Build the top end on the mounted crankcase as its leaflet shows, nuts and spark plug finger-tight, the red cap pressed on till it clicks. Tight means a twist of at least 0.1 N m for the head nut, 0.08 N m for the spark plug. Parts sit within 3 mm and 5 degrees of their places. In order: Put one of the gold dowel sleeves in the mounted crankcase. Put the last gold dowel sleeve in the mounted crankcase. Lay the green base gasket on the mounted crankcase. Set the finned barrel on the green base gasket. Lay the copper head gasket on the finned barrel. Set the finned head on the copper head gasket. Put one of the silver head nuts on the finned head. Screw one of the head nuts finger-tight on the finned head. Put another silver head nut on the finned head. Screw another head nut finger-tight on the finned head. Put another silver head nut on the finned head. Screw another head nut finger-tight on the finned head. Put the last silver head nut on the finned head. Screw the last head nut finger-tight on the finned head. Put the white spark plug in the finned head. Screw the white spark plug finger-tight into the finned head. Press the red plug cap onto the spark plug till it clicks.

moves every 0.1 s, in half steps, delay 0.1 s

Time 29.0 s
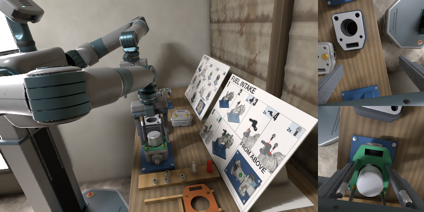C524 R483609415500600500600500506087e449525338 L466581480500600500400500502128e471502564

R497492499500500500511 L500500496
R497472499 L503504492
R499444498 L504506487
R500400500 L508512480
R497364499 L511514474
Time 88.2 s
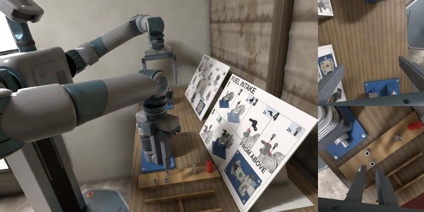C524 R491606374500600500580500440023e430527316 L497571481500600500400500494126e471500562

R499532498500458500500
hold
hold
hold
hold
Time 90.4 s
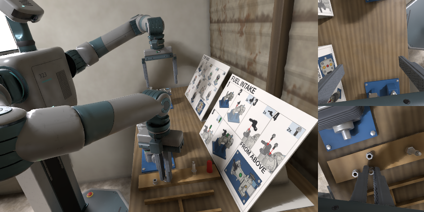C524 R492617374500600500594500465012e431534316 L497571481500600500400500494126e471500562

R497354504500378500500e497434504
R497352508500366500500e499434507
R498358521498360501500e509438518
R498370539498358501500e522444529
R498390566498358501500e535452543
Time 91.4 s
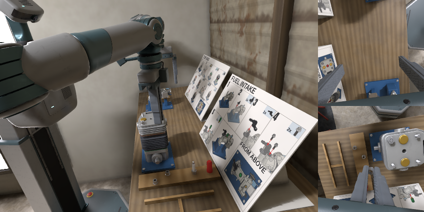C524 R492573393500600500514500599012e439513327 L496571481500600500400500494126e471500562

R496496632500380500500e564500589
R498500614502402499500
R497510578502432499500
R496520545502458499500
R498518517
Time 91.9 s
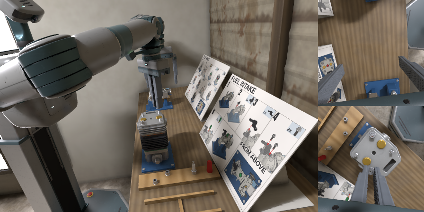C524 R491572418499600500439500579012e451513344 L497571481500600500400500494126e471500562

R497512504
hold
hold
hold
R497504499
R496510497
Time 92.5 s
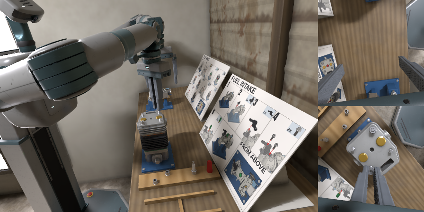C524 R491575420500600500432500574012e452515345 L497571481500600500400500494126e471500562

R496516497
R496518497500506500500
R497514499500544500500
R497506499500590500500
R497502499500626500500
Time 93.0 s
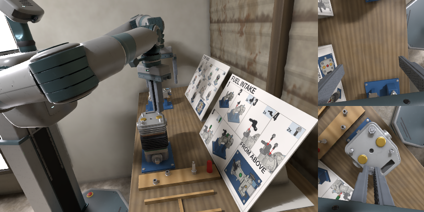C524 R491578420500600500437500577013e452517345 L497571481500600500400500494126e471500562

R497500499500642500500e496480502
R497500499500648500500
R497500499500652500500
R497500499500654500500
R497500499500654500500
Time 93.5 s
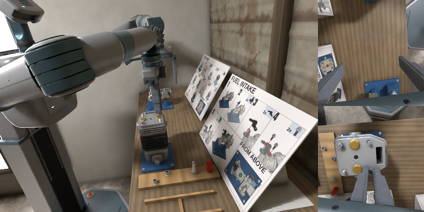C524 R491578420500600500526500597012e451513345 L496571481500600500400500494126e471500562

R497498499500656500500e497478504
R497498499501656502500
R497498499503656501500e495472503
R496498497502656499500
R496498497500656500500
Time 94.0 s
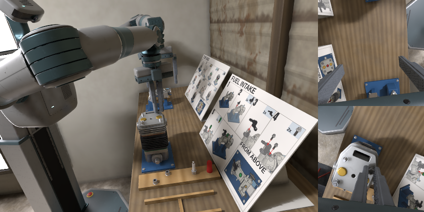C524 R491579420500600500598500522012e450509345 L497571481500600500400500494126e471500562

R496498497500656500500
R496498497501656502500e496472509
R495498498501654502500
R495498498501654502500
R496498500500656500500e494464514
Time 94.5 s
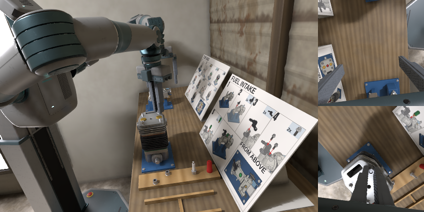C524 R491579420500600500564500423012e449502346 L497571481500600500400500494126e471500562

R496498500500656500500
R496498500501656502500
R496498500501656502500
R496498500501656502500e494464519
R496498500501656502500
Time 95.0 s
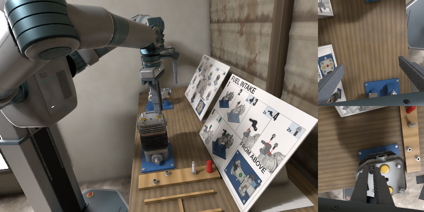C524 R491579420501600500462500408012e447495348 L497571481500600500400500494126e471500562

R496498500501654502500
R496498500501654502500e491456527
R496498500501652502500
R496498500501618502500
R496498500500570500500
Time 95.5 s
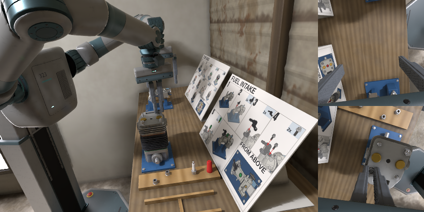C524 R491579420500600500400500490012e445486352 L497571481500600500400500494126e471500562

hold
hold
hold
hold
R496498502500452500515
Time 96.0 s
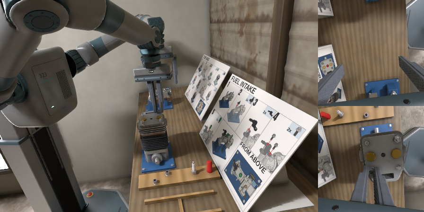C524 R491579420501600500402501521012e444483354 L497571481500600500400500494126e471500562

R496498502500402500509
R497498499500362500500
R499498498500350500500
R498498496499346498500
R499498498499346498500
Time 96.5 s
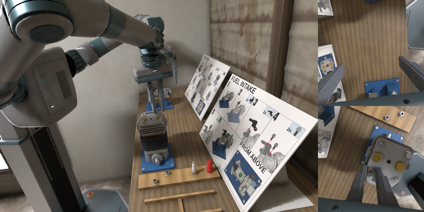C524 R491579420500600500408500460021e446489351 L497571481500600500400500494126e471500562

R497498499499344498500e511542487
R497498499499344498500
R497498499499344498500
R497498499500344500500
R497498499500344500500e512538492
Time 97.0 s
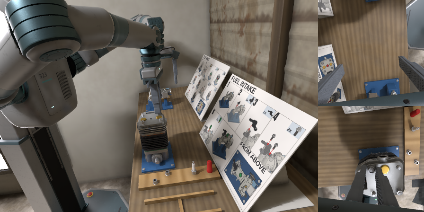C524 R491579420500600500492500400021e448497348 L496571481500600500400500494126e471500562

R497498499500344500500
R497498499499344498500
R497500499499346498500
R497498499499346498500e507530496
R499500498500346500500
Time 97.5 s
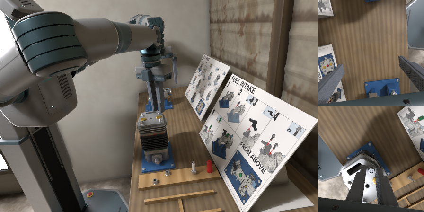C524 R491578420500600500585500447021e449505346 L497571481500600500400500494126e471500562

R497498499500344500500
R497498499500344500500
R497498499499344498500e506526499
R497498499499344498500
R497498499499344498500
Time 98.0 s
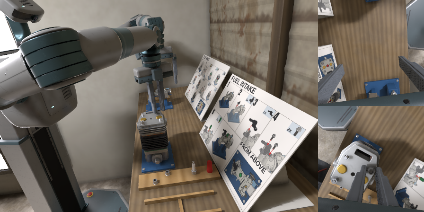C524 R491578420500600500580500560021e451511345 L497571481500600500400500494126e471500562

R497498499499344498500
R498500496497348499500
R499500498497354499500e505518502
R497498499498392501500
R497498499500438500500
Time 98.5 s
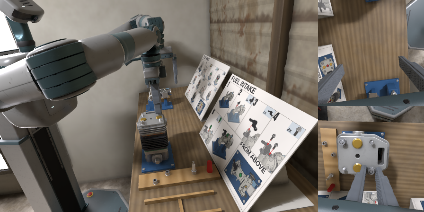C524 R491579420500600500496500600021e452515345 L497571481500600500400500494126e471500562

hold
R497498499
hold
hold
hold
R497498499500546500479
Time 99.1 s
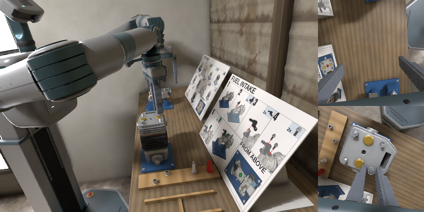C524 R491578420500600500469500595021e452516345 L497571481500600500400500494126e471500562

R497498499500592500500
R497498499500632500500
R497498499500648500500e497480504
R497498499501654502500
R497498499501656502500
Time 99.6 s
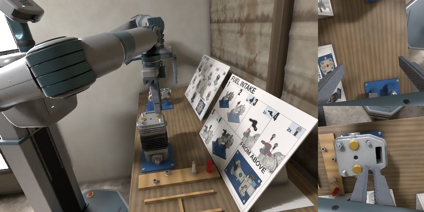C524 R491578420500600500528500596013e451514345 L497571481500600500400500494126e471500562

R497498499502656499500
R497498499500654500500e495474503
R497498499500654500500
R496498497500656500500
R496498497500656500500
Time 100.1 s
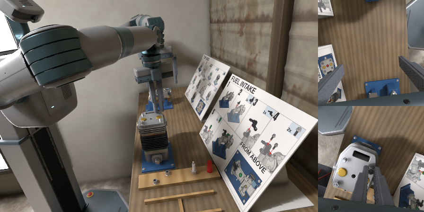C524 R491579420500600500598500520012e450508345 L497571481500600500400500494126e471500562

R496498497500656500500e494472505
R496498497500656500500
R495498498500656500500
R495498498500656500500e494468510
R496498500501656502500
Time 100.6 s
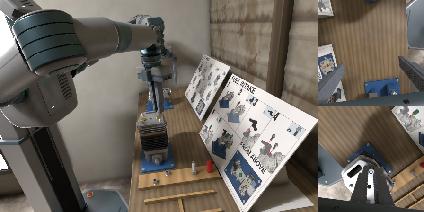C524 R491579420500600500563500422012e449503346 L497571481500600500400500494126e471500562

R496498500501656502500
R496498500501656502500e494464514
R496498500500654500500
R496498500500654500500
R496498500500654500500
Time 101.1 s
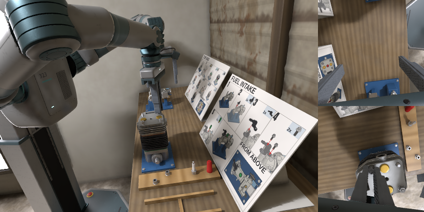C524 R491579420500600500460500409012e447495348 L497571481500600500400500494126e471500562

R496498500501656502500
R496498500501656502500e490458525
R496498500501650502500
R496498500500612500500
R496498500500566500500
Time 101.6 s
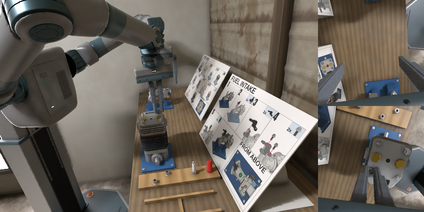C524 R491579420500600500400500493012e445487352 L497571481500600500400500494126e471500562

hold
hold
hold
hold
R496498502500450500514
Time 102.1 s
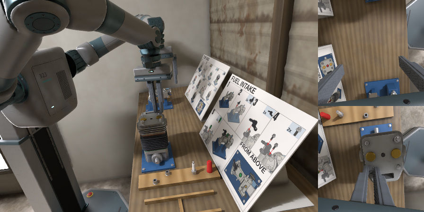C524 R491579420500600500402500522012e444484354 L497571481500600500400500494126e471500562

R496498502500402500509
R496498502500362500500
R498498496500348500500
R498500496500346500500
R499498498499344498500e511544483
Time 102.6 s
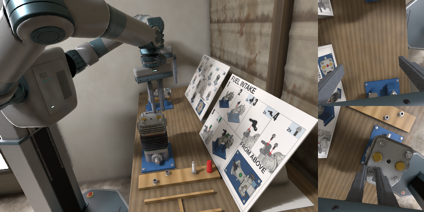C524 R491579420500600500408500461021e446490351 L496571481500600500400500494126e471500562

R497498499499344498500
R497498499499344498500
R497498499499346498500
R497500499500346500500e511538490
R499498498500344500500
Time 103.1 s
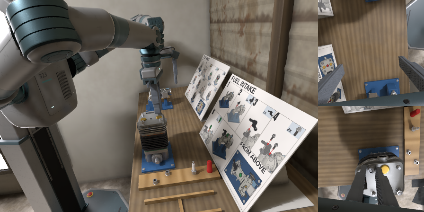C524 R491579420500600500492500400021e448498348 L496571481500600500400500494126e471500562

R497498499500344500500
R497498499500344500500
R497500499499344498500e509534495
R497500499499344498500
R497500499499344498500
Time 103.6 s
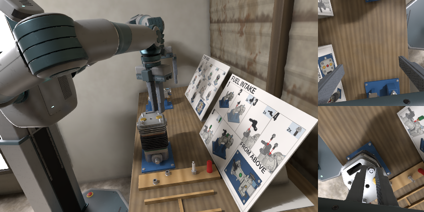C524 R491579420500600500585500447021e449505346 L497571481500600500400500494126e471500562

R497498499500346500500
R497498499500346500500e508530498
R499498498500346500500
R497498499499344498500
R497498499499344498500
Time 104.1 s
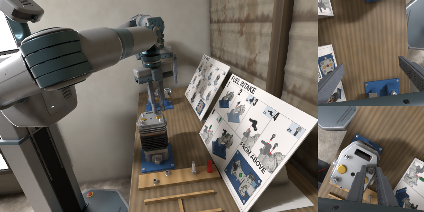C524 R491579420500600500586500551021e451511345 L497571481500600500400500494126e471499562

R497498499499344498500e505522502
R497500499497346499500
R497498499497354499500
R497498499498392501500
R497498499500438500500
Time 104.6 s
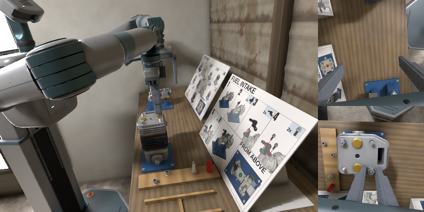C524 R491579420500600500496500600021e452515345 L497571481500600500400500494126e471500562

hold
hold
hold
hold
R497498499500546500479
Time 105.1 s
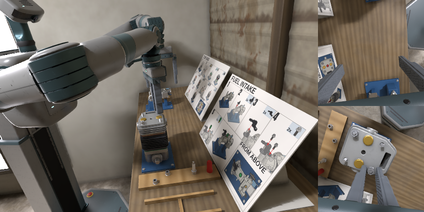C524 R491579420500600500469500595021e452517345 L497571481500600500400500494126e471500562

R497498499500594500500e499486503
R497498499500632500500
R497498499500648500500
R497498499503652501500
R497498499503656501500e496480502
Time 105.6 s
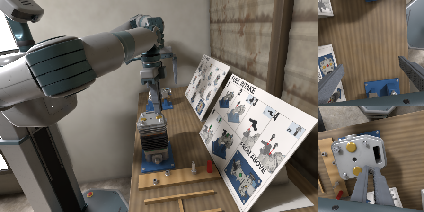C524 R491579420500600500538500592012e451514345 L497571481500600500400500494126e471500562

R497498499503656501500
R497498499500656500500
R496498497500656500500e496474505
R496498497500656500500
R496498497500656500500
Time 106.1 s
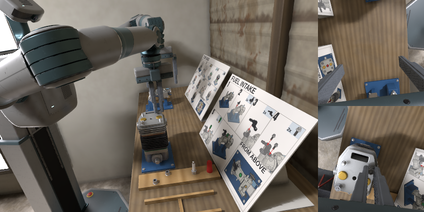C524 R491579420500600500600500509012e451509345 L497571481500600500400500494126e471499562

R496498497501656502500e495472507
R496498497501656502500
R495498498501656502500
R495498498500654500500
R495498498500654500500e495468512
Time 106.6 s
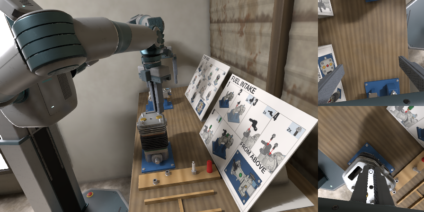C524 R491579420500600500553500416012e449503346 L497571481500600500400500494126e471500562

R495498498501654502500
R495498498501656502500
R496498500501656502500e494462519
R494498501501656502500
R494498501501656502500
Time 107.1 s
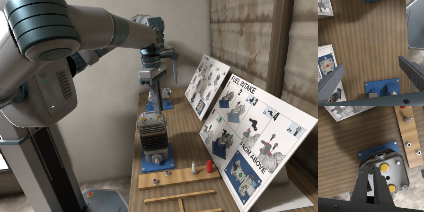C524 R491579420501600500450501413012e447496348 L497571481500600500400500494126e471500562

R494498501501656502500
R494498501501656502500
R494498501501650502500e492458529
R496498502501612502500
hold
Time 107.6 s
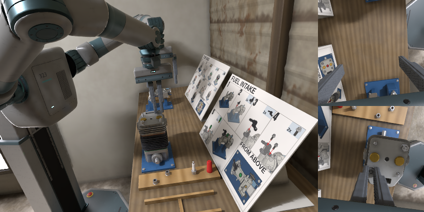C524 R491579420501600500400501503012e445488352 L497571481500600500400500494126e471500562

R496498502
hold
R496498502500502500500
hold
hold
